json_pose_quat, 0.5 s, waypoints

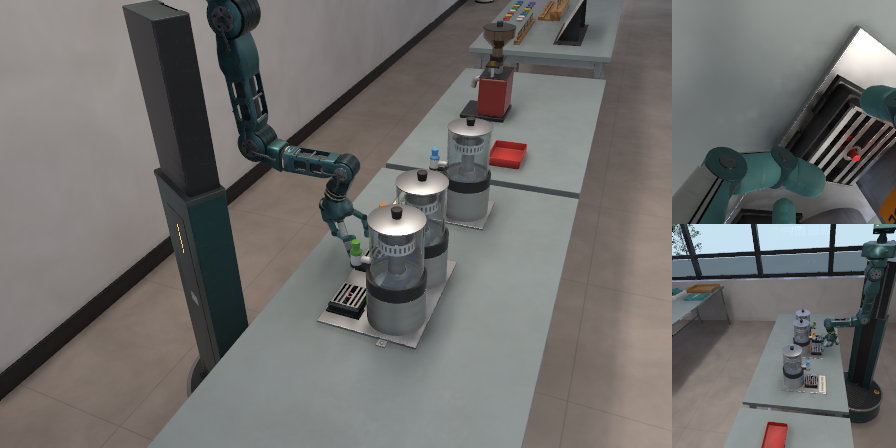R 230 -237 57, 15 -26 -95, 48 -82 30, 81, tips 0 18 127, 55 32 152, -55 32 153. Base. Camera -557 -1380 1008, 46 71 -54, 82 -57 -5
{"arm": {"position": [0.230, -0.237, 0.057], "rotation": [0.146, 0.954, 0.258, 0.037], "gripper": 0.081, "thumb": [0.000, 0.018, 0.127], "index": [0.055, 0.032, 0.152], "middle": [-0.055, 0.032, 0.153]}, "base": [0.000, 0.000, 0.000]}

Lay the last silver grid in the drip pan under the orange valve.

{"arm": {"position": [0.239, -0.226, 0.062], "gripper": 0.049, "thumb": [0.000, 0.004, 0.137], "index": [0.032, 0.019, 0.152], "middle": [-0.032, 0.018, 0.153]}}
